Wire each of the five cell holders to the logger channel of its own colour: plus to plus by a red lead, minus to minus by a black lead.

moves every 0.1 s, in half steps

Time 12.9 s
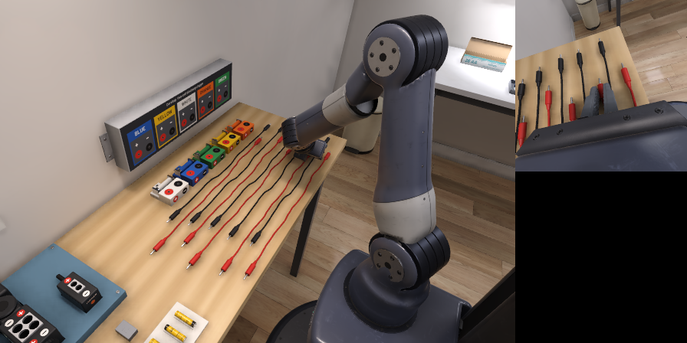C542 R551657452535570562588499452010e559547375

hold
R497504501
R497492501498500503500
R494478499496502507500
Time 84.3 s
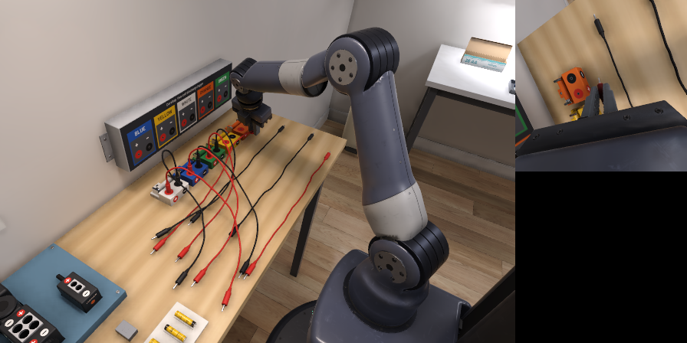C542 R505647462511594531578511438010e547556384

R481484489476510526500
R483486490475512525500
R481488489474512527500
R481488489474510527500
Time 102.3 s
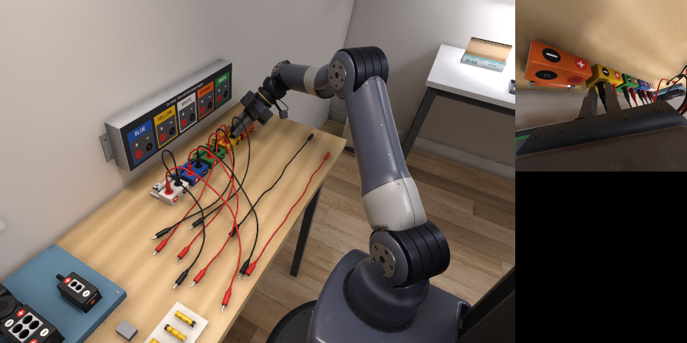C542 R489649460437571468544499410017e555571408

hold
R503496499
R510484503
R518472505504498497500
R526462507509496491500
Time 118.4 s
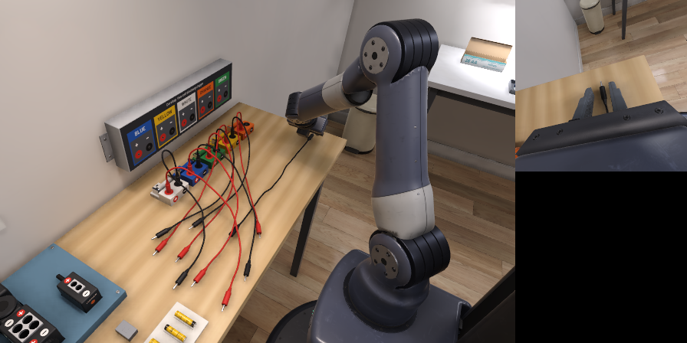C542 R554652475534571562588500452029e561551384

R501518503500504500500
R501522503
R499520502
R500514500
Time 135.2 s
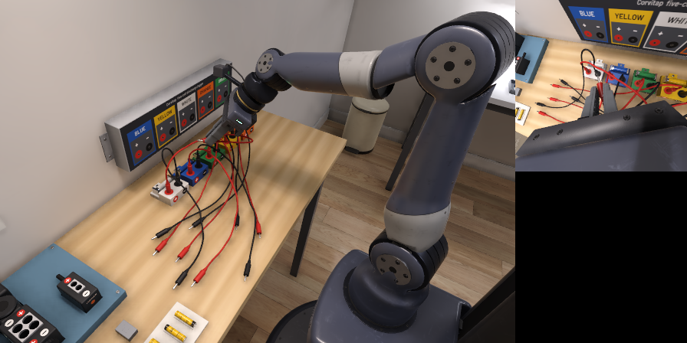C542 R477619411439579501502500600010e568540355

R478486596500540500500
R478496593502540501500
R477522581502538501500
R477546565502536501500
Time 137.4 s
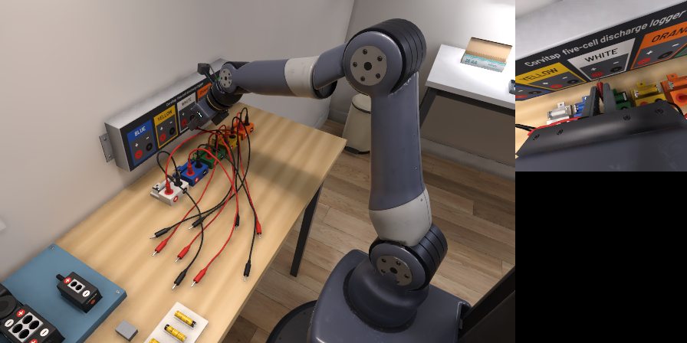C542 R462631440446579530549500587010e550548371

R490500506
R490498506
R493500505
hold
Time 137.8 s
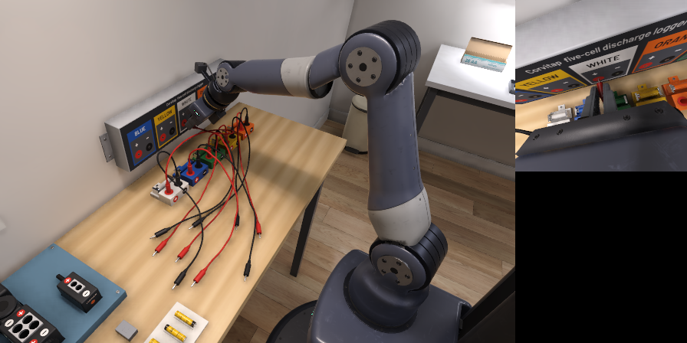C542 R460631441447579530549500587010e549549372

hold
R492500507
R485500510
R482500511
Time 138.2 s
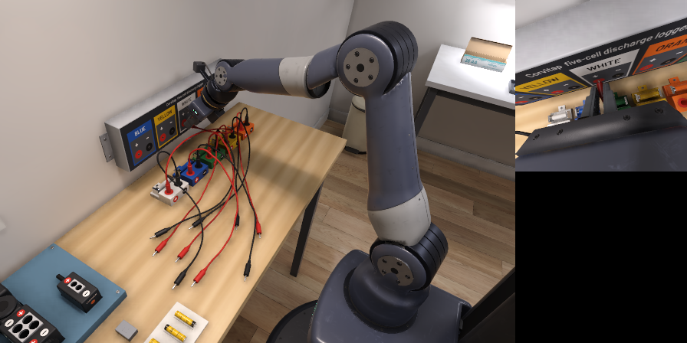C542 R459631441447580529548500588010e548550373

R479502513
R479502513503502504500
hold
R490502506
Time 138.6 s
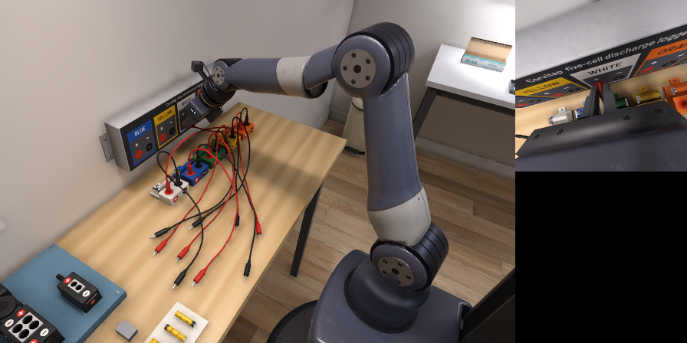C542 R458631442447580530549500587010e547551374

R498502503
R499502502
hold
hold
R500500500500500500500
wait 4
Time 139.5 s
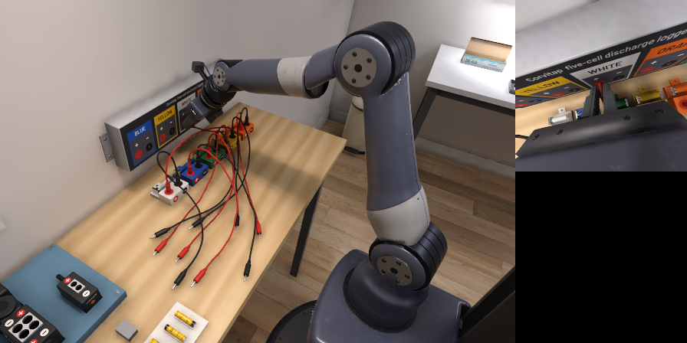C542 R458631442447579530549500587010e548550373

hold
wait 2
R503498499500500500510
R503498499500500500507
hold
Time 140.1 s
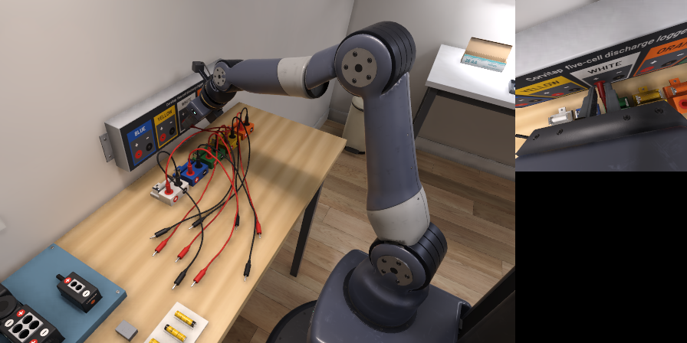C542 R459631442447579530549500587017e548550373

R500500500
R500496500
R500482500
R501466498501498503513
R509456489501488503500
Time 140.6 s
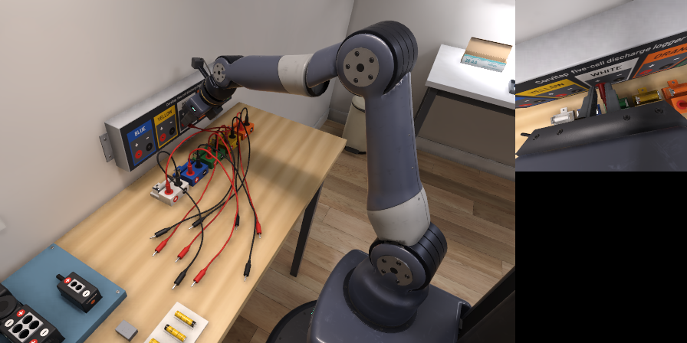C542 R458628442446579530549500587017e549549372

R521452475500478500500
R536464456500470500500
R548482440500464500500
R554496432500462500500
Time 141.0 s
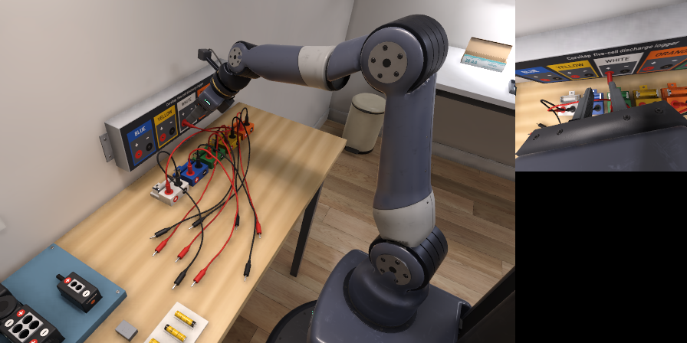C542 R465620433441578518529500596030e557545367

R553504434500462500500
R553508434498462499500
R553508434498462499500
R553508431500462500500
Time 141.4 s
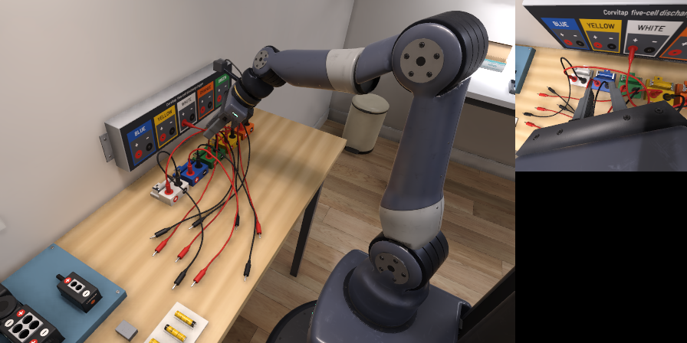C542 R477622418438578500501500600030e565542361

R553510431501462498500
R552510433499460497500
R552508435498462499500
R553508434500462500500
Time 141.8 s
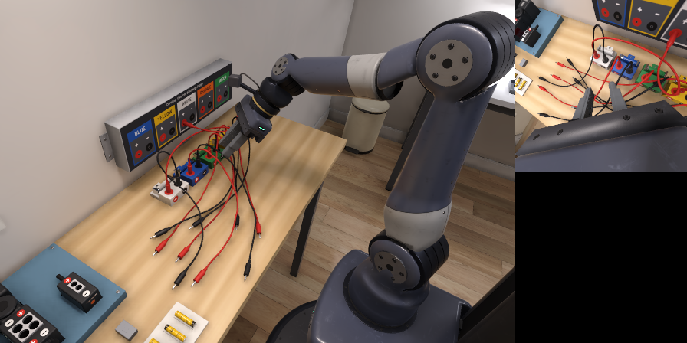C542 R488624403440578483472500596030e571540355

R552508433500462500500
R550510432498460499500
R546512430498460499500
R540512428499462497500
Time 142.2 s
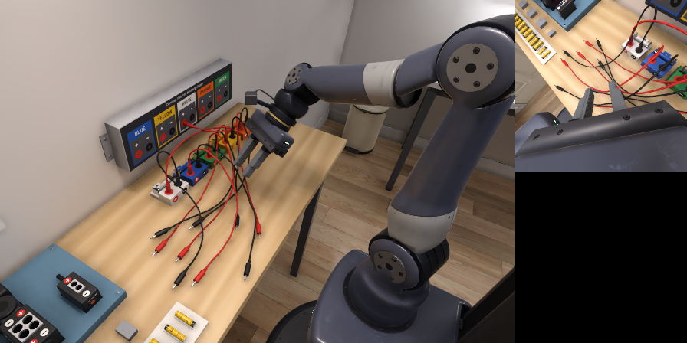C542 R499626388448578466445500584030e575539350

R533512425501462498500
R526514421500462500500
R518516418498462499500
R510518421498462499500
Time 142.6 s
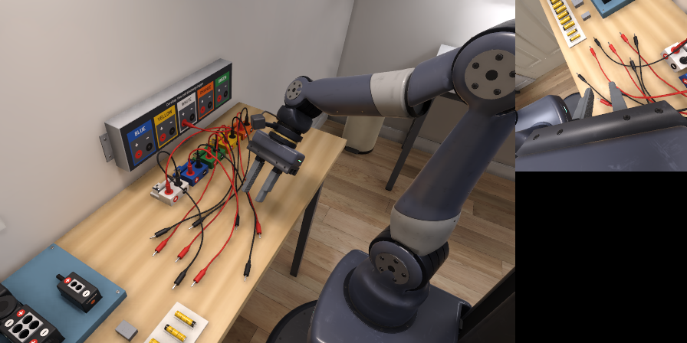C542 R505629371460579453424500565030e578539346

R503520421500462500500
R501526420500462500500
R499534424498462499500
R498546437498462499500
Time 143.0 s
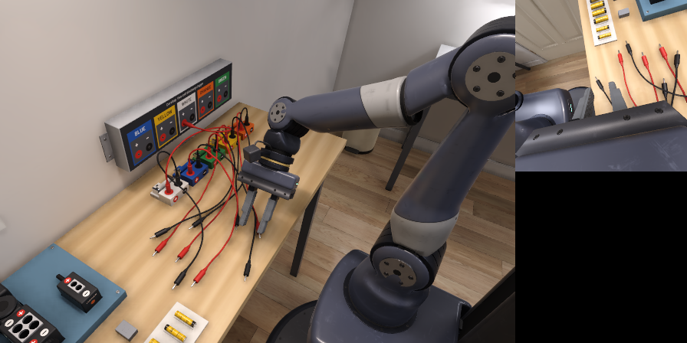C542 R505635353475579443408500540030e575539347

R498556451499464502500
R501556470499470502500
R501552487500476500500
R501540498500486500500
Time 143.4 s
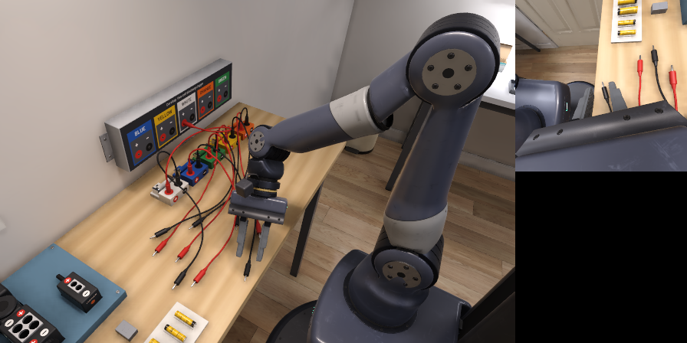C542 R505647346489578439402500518030e563541353

R502528501
R502516501
R500508500
R500504500500500500500
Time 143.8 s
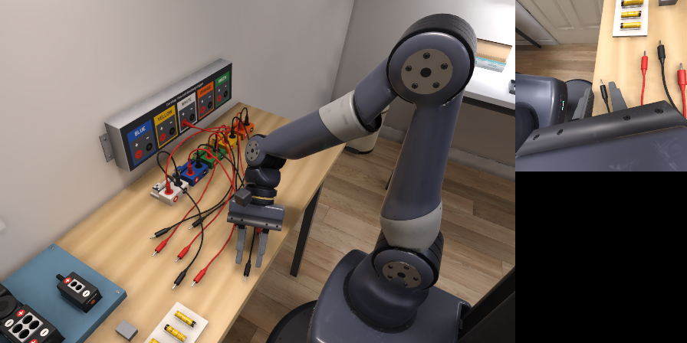C542 R505651346490578439401500516030e559542355

hold
R502500501
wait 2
R500500500500500500487
R499508502500502500500
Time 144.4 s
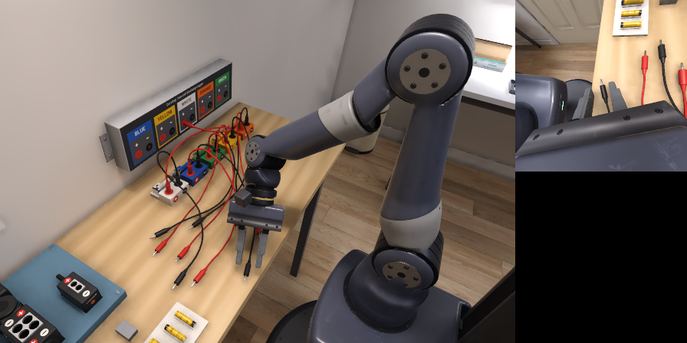C542 R505652346490578439401500515029e559542355

R499516502503502499500
R502520501
R500518500500502500500
R500514500
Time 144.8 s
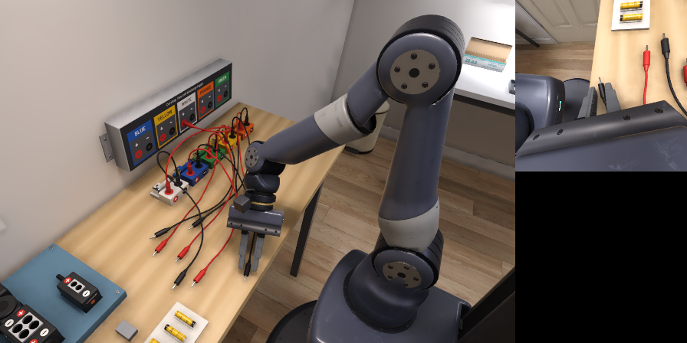C542 R504656346490579439401500517017e556543357

R502510501
hold
R500502500
R500500500500500500483
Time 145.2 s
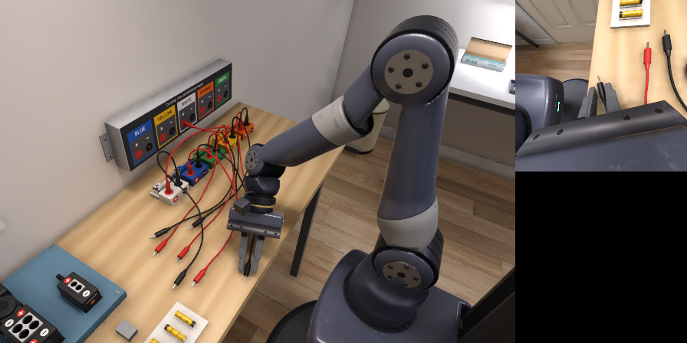C542 R504657346490579439401500517017e555543357

hold
hold
hold
R502498501
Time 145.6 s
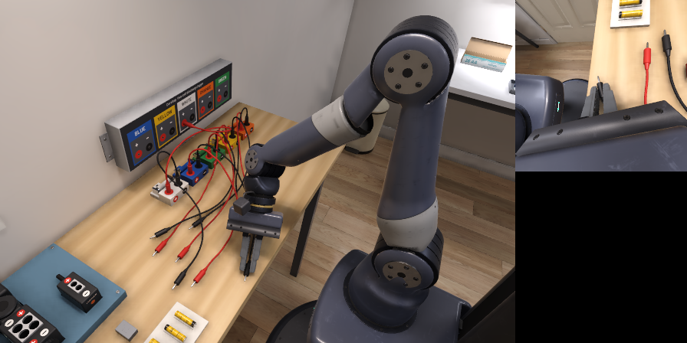C542 R504657346490579439401500517010e555543357

R502488501500502500500
R500472500500506500500
R500458500498516499500
R500448500494524499500
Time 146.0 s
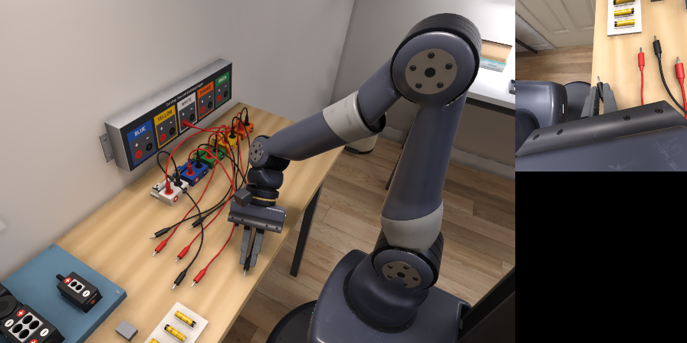C542 R504650346485578440403501526010e560541355

R497438505492530498500
R490432513493534496500
R483436522493536496500
R475442532492536498500
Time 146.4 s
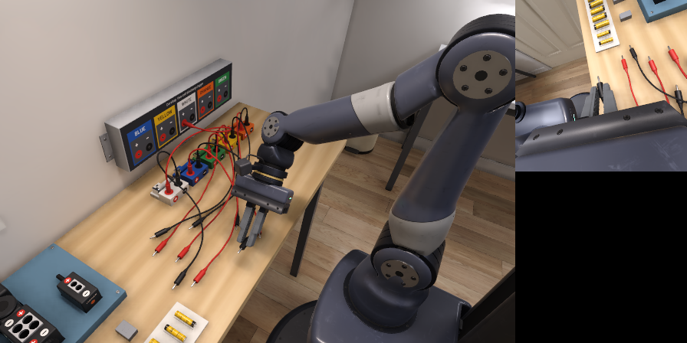C542 R501636350471576441413506549010e572539348

R466454540492536498500
R459462548493536496500
R457472552493536496500
R454478554494536499500
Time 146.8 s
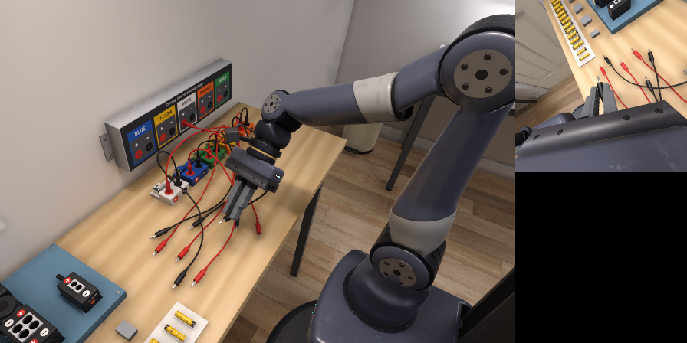C542 R492629360458573447430511571010e574539348

R454482554494536499500
R455482555492536498500
R455484555493536496500
R456484553495536497500
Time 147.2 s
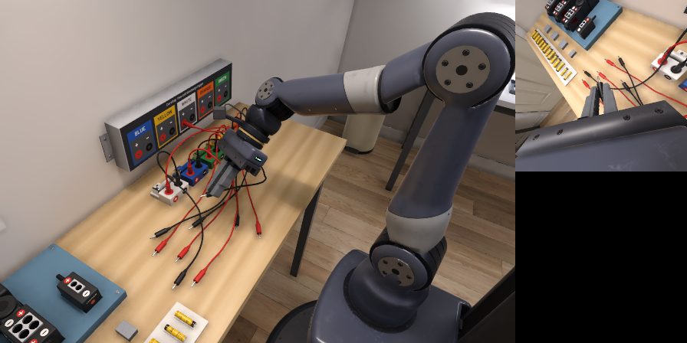C542 R482625372446572456452517586010e570540352

R454482554495538497500
R455482555494536499500
R455482555494536499500
R456482553495536497500
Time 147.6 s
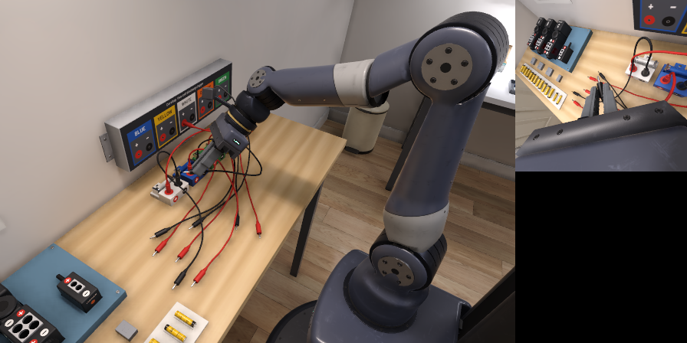C542 R472621384437571469478522595010e567540355

R455482552493536496500
R455482552492536498500
R456484553494536499500
R455486555495538497500
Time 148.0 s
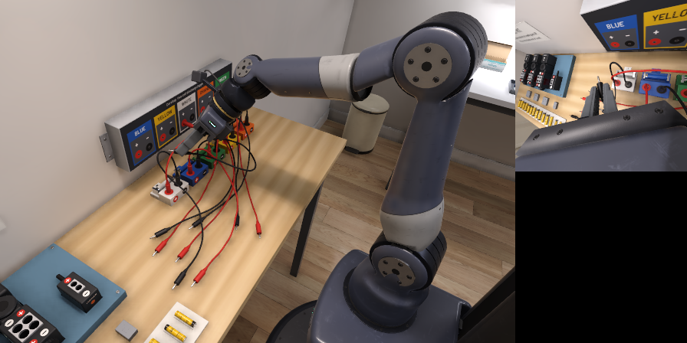C542 R462618396433572483505528596010e563541358

R455496552493536496500
R456508551494536499500
R463532541494536499500
R474550527495536497500
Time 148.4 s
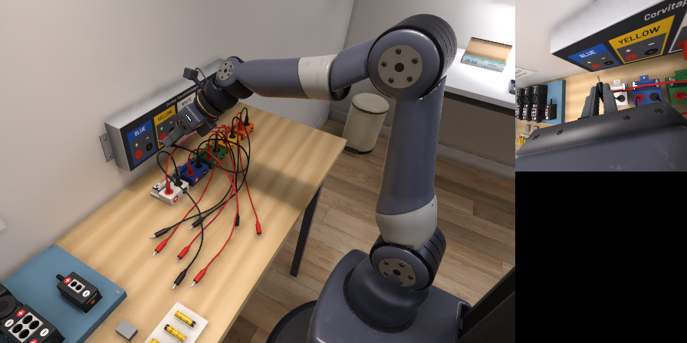C542 R453622406432573498531532589010e556544362

R480552516495532497500
R483542509497524498500
R485526510498514499500
R485514510
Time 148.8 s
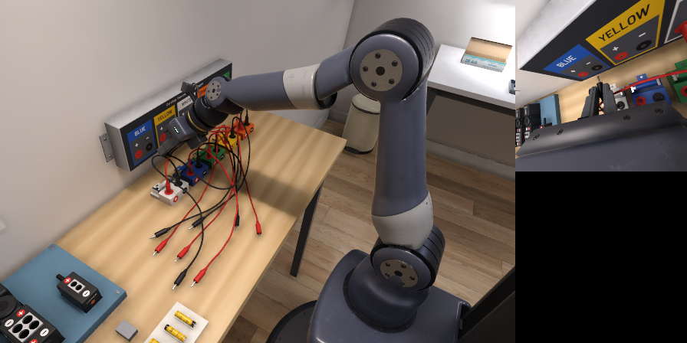C542 R448631409433574506545534582010e550546364

R489506508
R493500505
hold
R499498502
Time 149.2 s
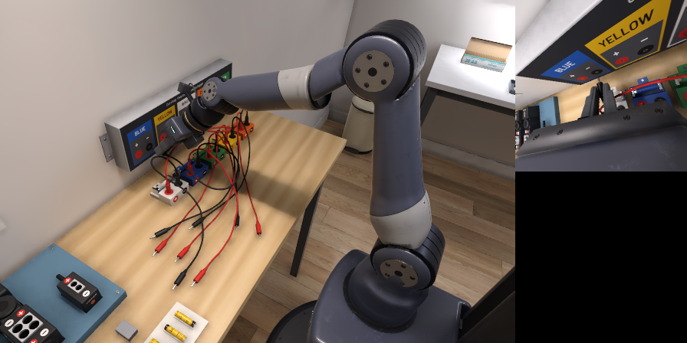C542 R447631410433574506545534583010e548547365

R500498500
hold
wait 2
R499500502498502499500
R494502503
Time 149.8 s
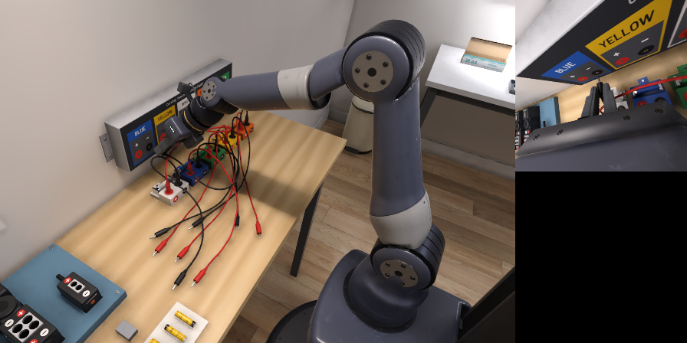C542 R446631410433574506546534582010e548547365

R491502504
R491498504
R492496507
R489498508
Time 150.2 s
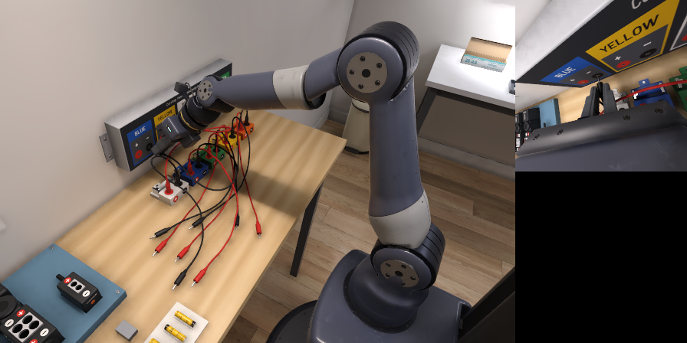C542 R445632410434575506546534582010e546548366

hold
hold
hold
R499498502
R506498497
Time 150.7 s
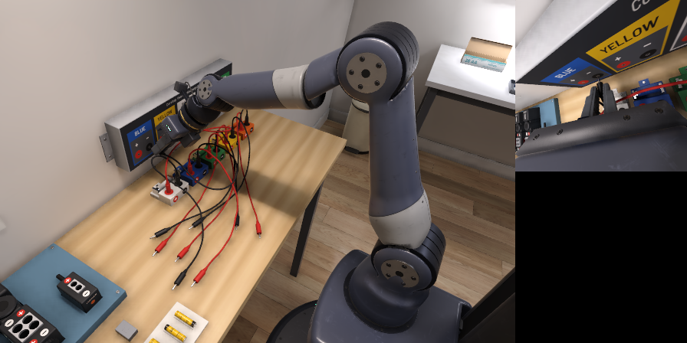C542 R445631411434575506546534582010e546548366

R513502493
R512498495
R508498498
hold
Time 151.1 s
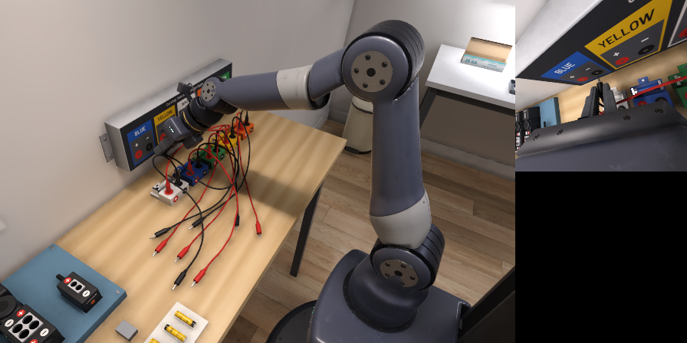C542 R446631409433574506546534582010e548547365

R504500497
hold
hold
hold
hold
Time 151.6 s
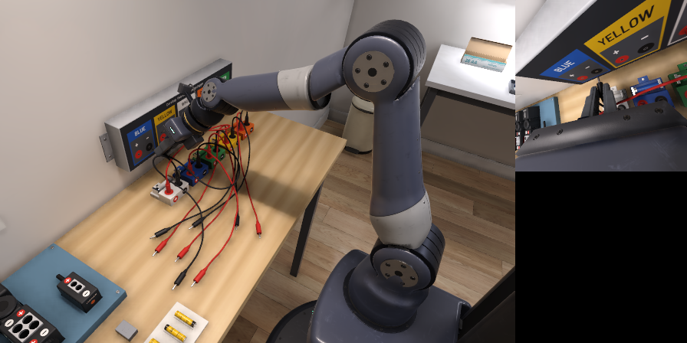C542 R447632409434574506546534582010e548547365

R496498503503502506500
R492498507506504510500
R492498507
R493500505501500503500
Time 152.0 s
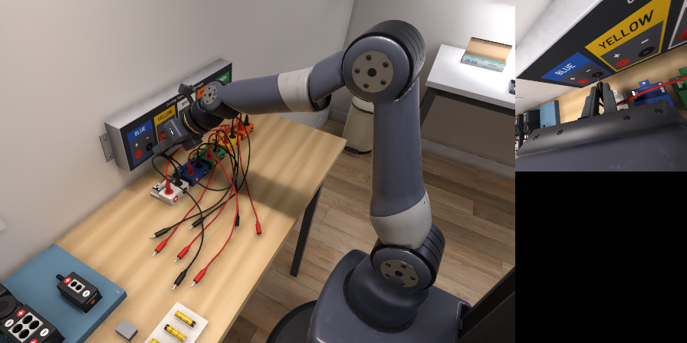C542 R445631410431571509546534582010e548547365

R490500506
R490498506
hold
hold
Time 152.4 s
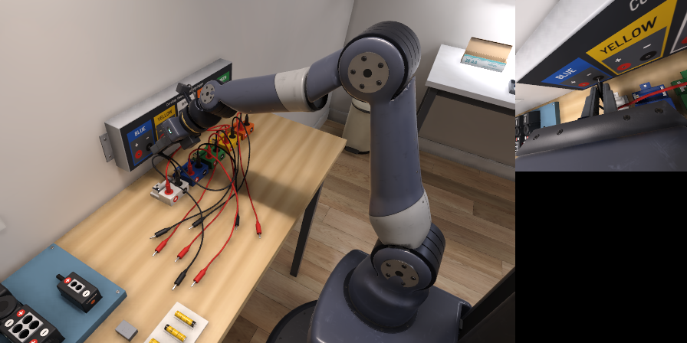C542 R444631411430571509546534582010e547548366

hold
R503500499
R509500496
R516500493
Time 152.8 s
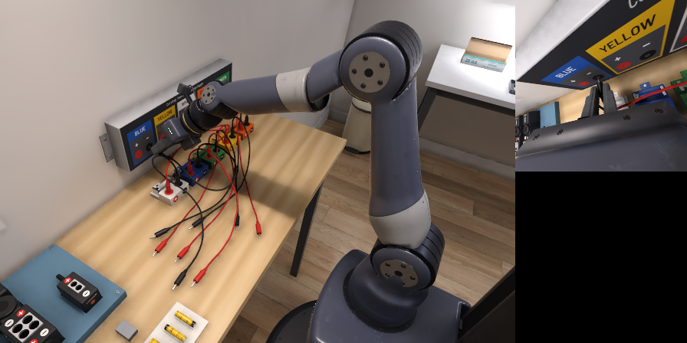C542 R445632410430571509545534582010e547548365

R516498493
R510498494
R506500497
hold
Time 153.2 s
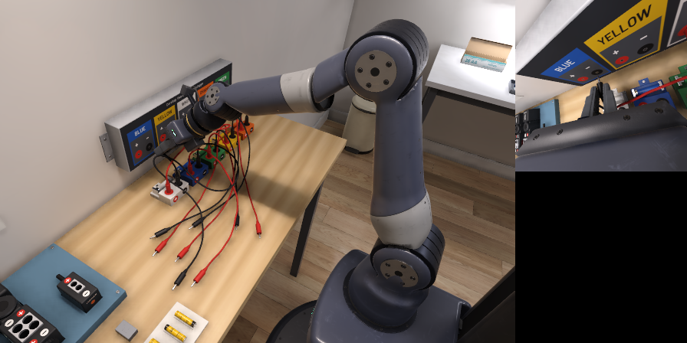C542 R447632409430571509546534582010e549547364

R503498499
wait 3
R497500501
R494502503
R491502504
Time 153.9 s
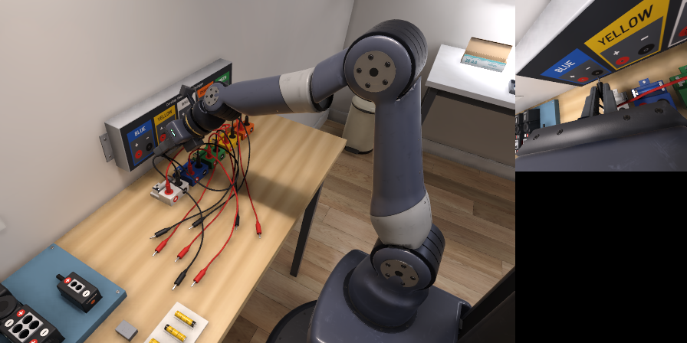C542 R446632410430571509546534582010e548547365

R490500506
R490498506
R489496508
hold
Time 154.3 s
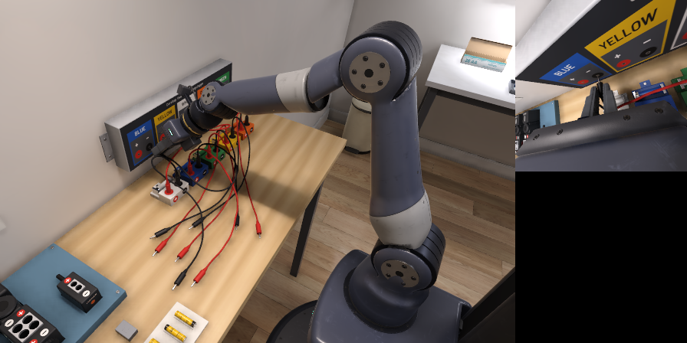C542 R445632410431572508546534582010e547548366

R489498508
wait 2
R499498502
R508498498
R512498495
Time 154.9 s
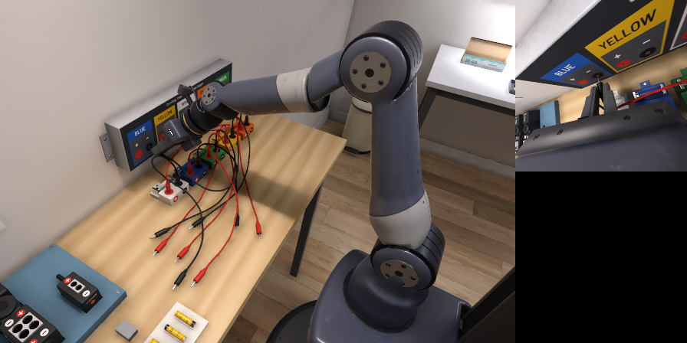C542 R445632410430571509546534582010e548547365

R510498494
R506498497
R505500498
hold
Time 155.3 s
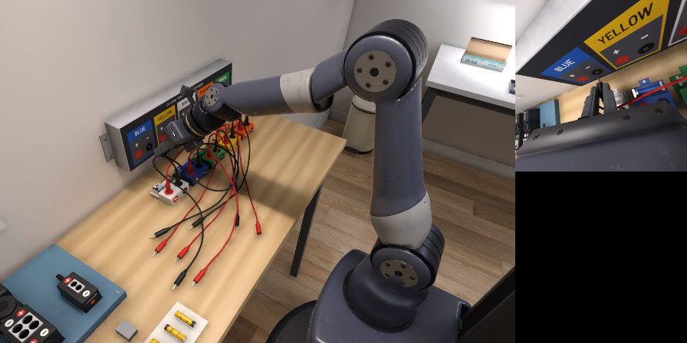C542 R446632409430571509546534582010e549547364

R503498499
hold
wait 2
R502496501
R500494504
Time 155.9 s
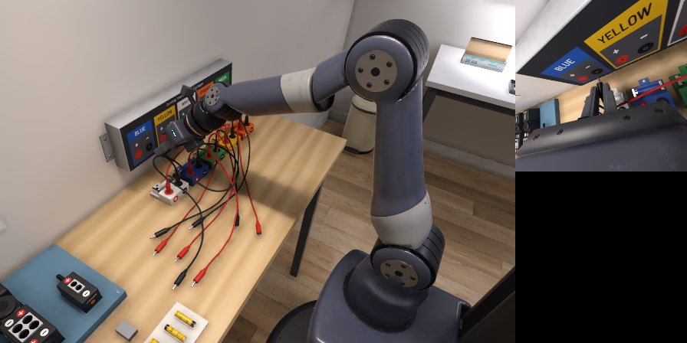C542 R447631409430571509546534582010e549547364

R497494505
R495496504
R494498503
R493500505
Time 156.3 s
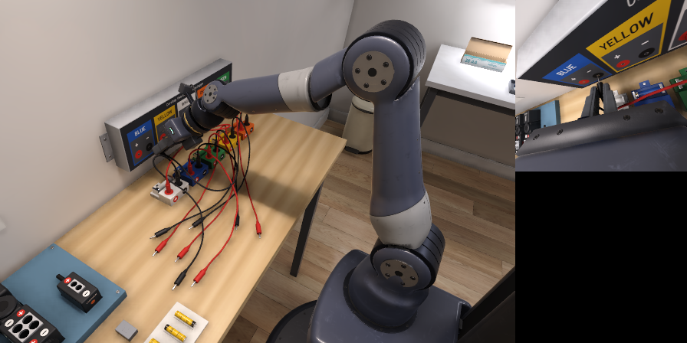C542 R445631410430571509546534582010e548547365

R492500507
R492498507
R493496505
hold
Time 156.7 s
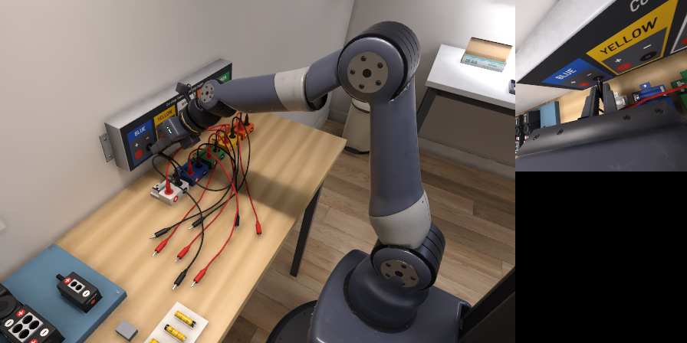C542 R444631411431572509546534582010e547548366

hold
R492494507
R485494510503502504500
R481494513
